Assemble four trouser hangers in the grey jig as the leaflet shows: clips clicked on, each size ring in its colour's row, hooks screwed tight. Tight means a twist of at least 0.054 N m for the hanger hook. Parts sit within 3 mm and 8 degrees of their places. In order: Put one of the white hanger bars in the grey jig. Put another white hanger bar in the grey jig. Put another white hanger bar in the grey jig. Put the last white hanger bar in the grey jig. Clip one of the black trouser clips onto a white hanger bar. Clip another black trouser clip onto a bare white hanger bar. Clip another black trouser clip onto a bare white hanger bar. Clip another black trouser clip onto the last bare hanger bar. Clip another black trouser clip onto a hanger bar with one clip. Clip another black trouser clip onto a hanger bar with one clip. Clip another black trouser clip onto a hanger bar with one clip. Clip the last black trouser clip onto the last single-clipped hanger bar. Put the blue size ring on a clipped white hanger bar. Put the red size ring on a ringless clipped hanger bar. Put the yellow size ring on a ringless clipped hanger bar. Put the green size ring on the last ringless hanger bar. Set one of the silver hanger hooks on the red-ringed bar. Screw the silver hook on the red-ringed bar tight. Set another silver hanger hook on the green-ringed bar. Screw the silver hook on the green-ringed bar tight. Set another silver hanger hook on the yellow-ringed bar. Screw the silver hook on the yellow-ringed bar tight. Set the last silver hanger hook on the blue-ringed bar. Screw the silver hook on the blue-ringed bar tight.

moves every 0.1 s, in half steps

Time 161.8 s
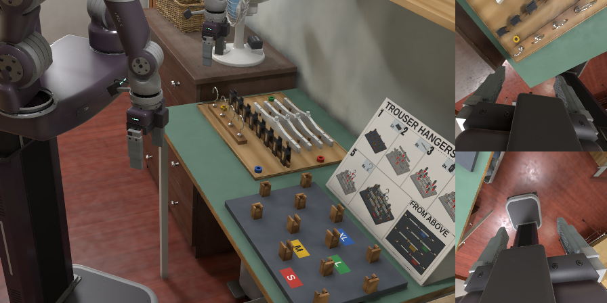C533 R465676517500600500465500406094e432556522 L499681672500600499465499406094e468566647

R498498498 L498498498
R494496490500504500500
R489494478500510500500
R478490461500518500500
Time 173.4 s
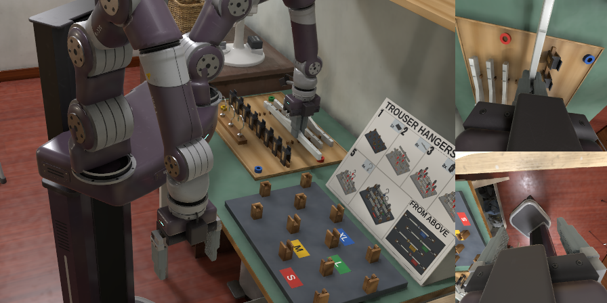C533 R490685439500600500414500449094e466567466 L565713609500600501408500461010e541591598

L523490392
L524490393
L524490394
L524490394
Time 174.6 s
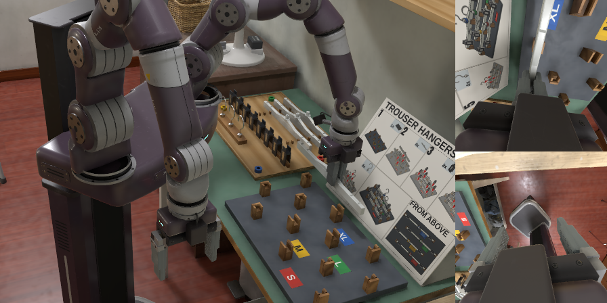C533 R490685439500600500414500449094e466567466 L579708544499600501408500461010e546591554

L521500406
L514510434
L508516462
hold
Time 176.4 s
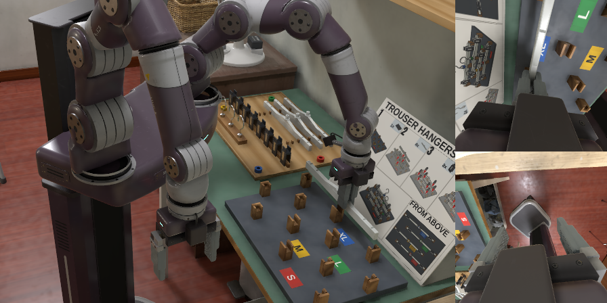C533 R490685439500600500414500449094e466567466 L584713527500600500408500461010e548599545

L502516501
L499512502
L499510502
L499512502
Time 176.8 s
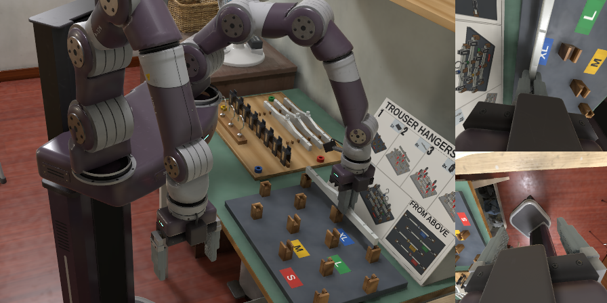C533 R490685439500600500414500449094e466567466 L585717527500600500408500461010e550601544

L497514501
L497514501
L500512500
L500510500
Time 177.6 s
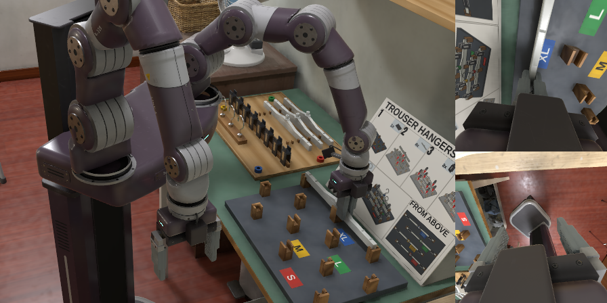C533 R490685439500600500414500449094e466567466 L585721527501600500408501461010e551605543

L499498502500500500514
L499498502500500500513
hold
hold
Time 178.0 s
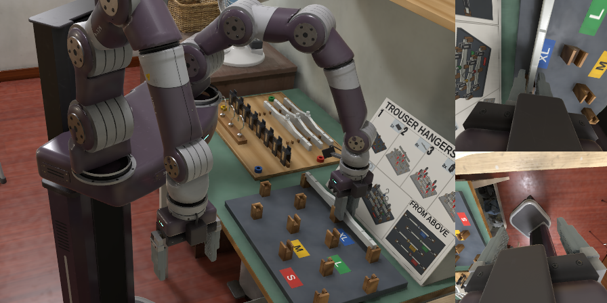C533 R490685439500600500414500449094e466567466 L585721527500600500408501461023e551605544

L498488499
L498470499
L498442504
L497414507
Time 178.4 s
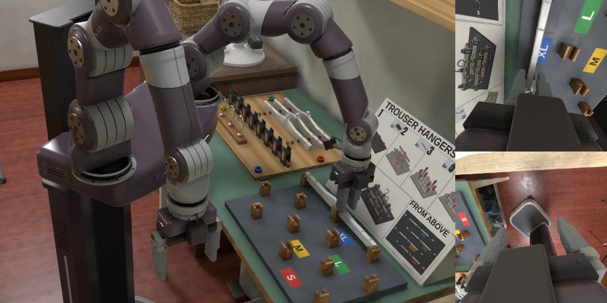C533 R490685439500600500414500449094e466567466 L585713527501600500408501461023e549600545

L496398518
L492396536
L488412560
L484436585
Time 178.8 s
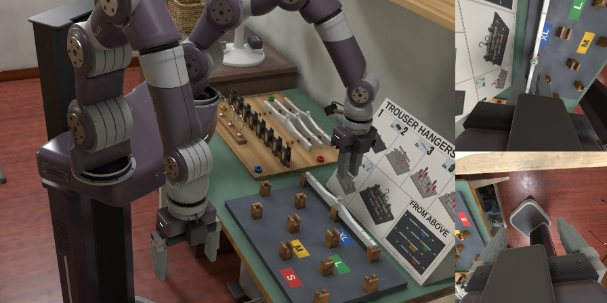C533 R490685439500600500414500449094e466567466 L583693536501600499408501461023e541585552

L482466604
L480492612
L479512614
L479522614
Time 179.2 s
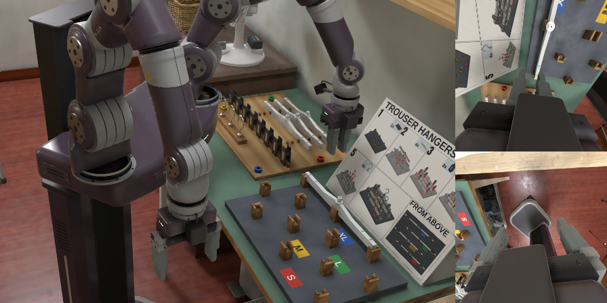C533 R490685439500600500414500449094e466567466 L580692559501600499408500461023e537579565

L480526612
L479528614502498501500
L479528614
L478528613
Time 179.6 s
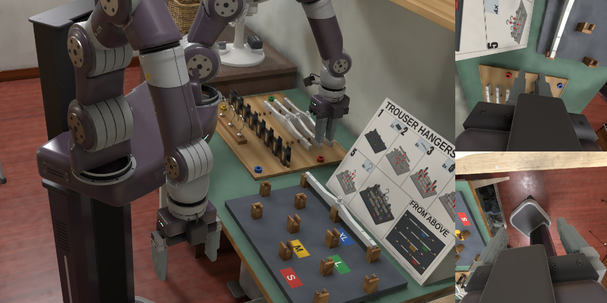C533 R490685439500600500414500449094e466567466 L577698583500600499408500460023e539581577

L478528613
L478528613
L478528613502500501500
L478528613
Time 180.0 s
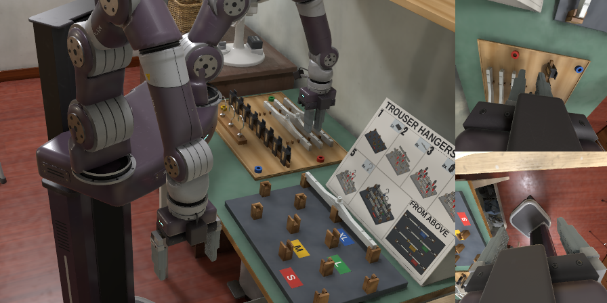C533 R490685439500600500414500449094e466567466 L573704603500600498408500460023e540586592

L478528613
L478528611
L478528611
L478528613
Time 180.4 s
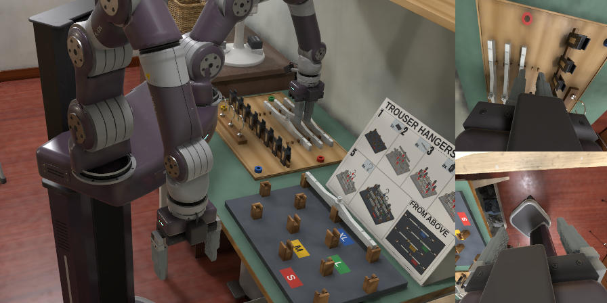C533 R490685439500600500414500449094e466567466 L569711629500600498408499460023e539593607

L479530609
L481532605504500502500
L484532585
L488532552
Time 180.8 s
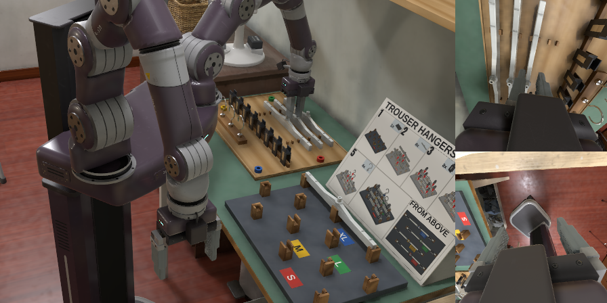C533 R490685440500600500414500449094e466567466 L566718649499600499408499461023e537602620

L492524523
L494510508
hold
hold
hold
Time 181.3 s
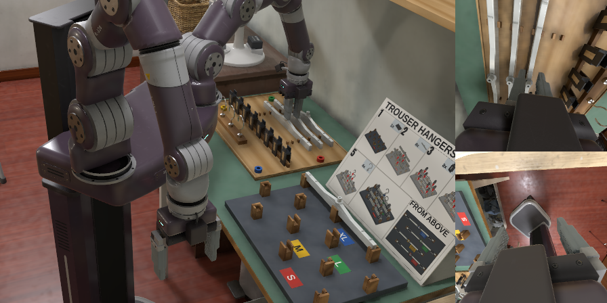C533 R490685439500600500414500449094e466567466 L566720651500600500408499460023e537606622

hold
hold
L499498497
hold
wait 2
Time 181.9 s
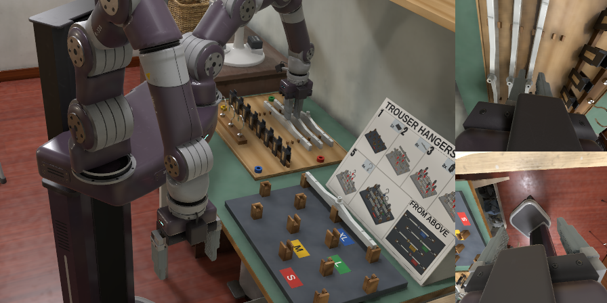C533 R490685439500600500414500449094e466567466 L566720651499600500408499460023e537606622

L499512497
L499526497499500497500
L499536497
L499536497
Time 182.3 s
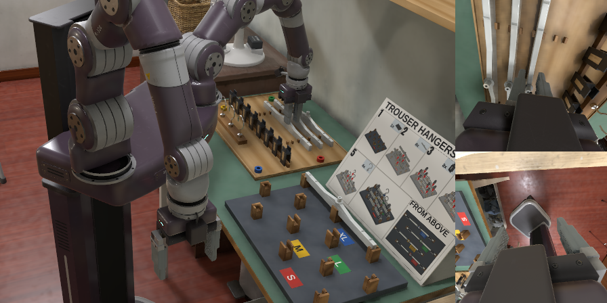C533 R490685439500600500414500449094e466567466 L566725651500600499408500460023e538610624

L498532499
L496524498
L498512499
L500504500
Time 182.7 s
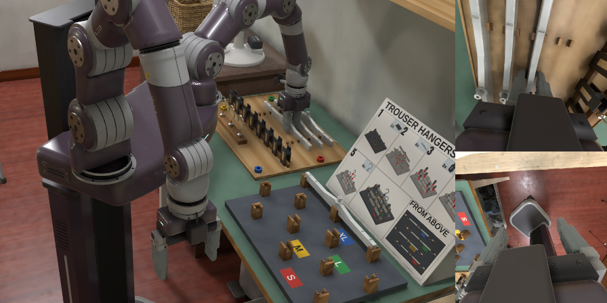C533 R490685439500600500414500449094e466567466 L566731650500600499408500460023e539614625

hold
hold
L499498497500500500477
hold
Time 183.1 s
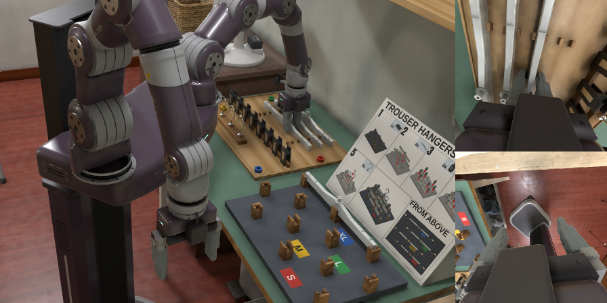C533 R490685439500600500414500449094e466567466 L566731650500600499408500460021e539614625

hold
hold
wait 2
L496476498
L497454492
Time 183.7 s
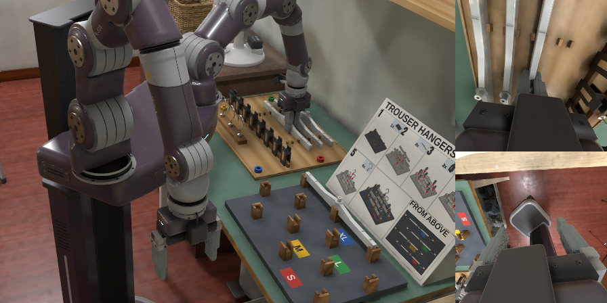C533 R490685440500600500414500449094e466567466 L566730650500600499408500460010e539613624

L501436468
L505430436
L507440411
L508458396
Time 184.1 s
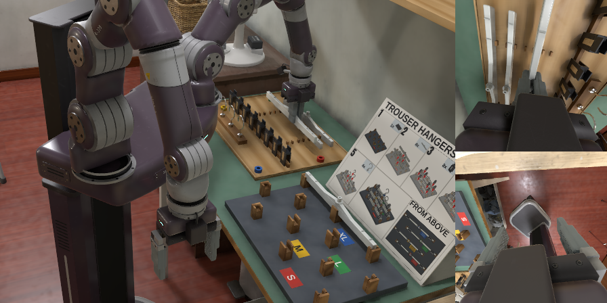C533 R490685439500600500414500449094e466567466 L567718642501600500408501460010e538600615

L509474388
L510482386
L508486385
L508486385498500499500
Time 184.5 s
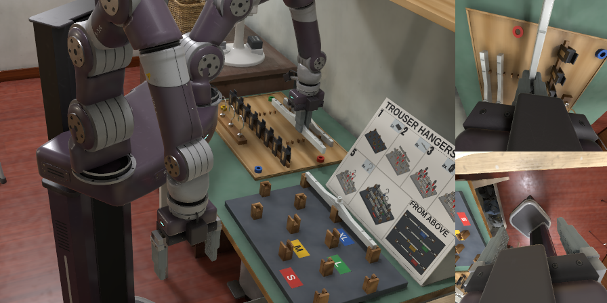C533 R490685439500600500414500449094e466567466 L569712615500600500408500460010e541592601

L509486383
L509484383
L508486385
L510486386
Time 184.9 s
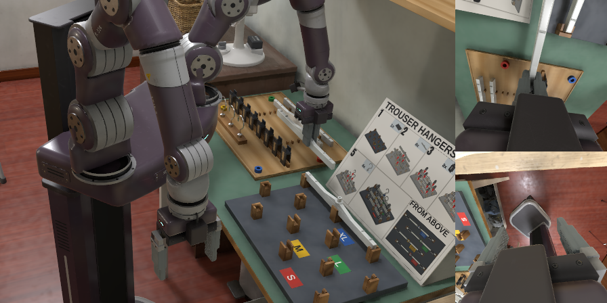C533 R490685439500600500414500449094e466567466 L571709591501600501408501460010e543588585

L508486385
L508486385
L508486385
L508486385
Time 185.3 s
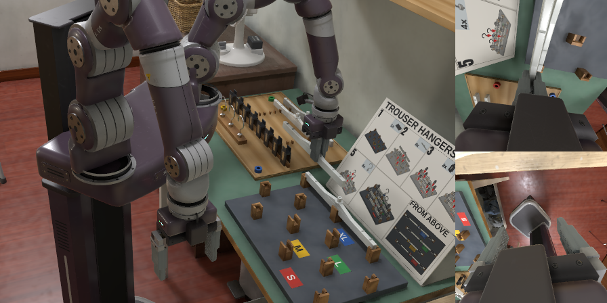C533 R490685439500600500414500449094e466567466 L573707567501600501408501460010e542586569

L508486385
L510486386
L510486386
L508486385496502498500
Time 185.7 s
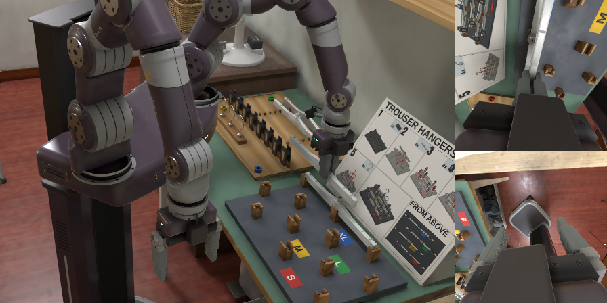C533 R490685439500600500414500449094e466567466 L575704543500600501408501460010e541586555

L507488387
L507490387
L510498386
L509510388
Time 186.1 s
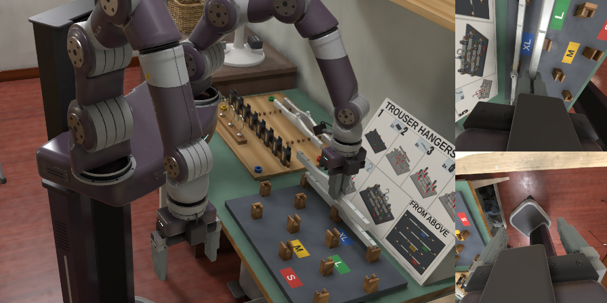C533 R490685439500600500414500449094e466567466 L577702519501600500408501461010e540590542

L508532400
L506550419
L504552451
L500540480
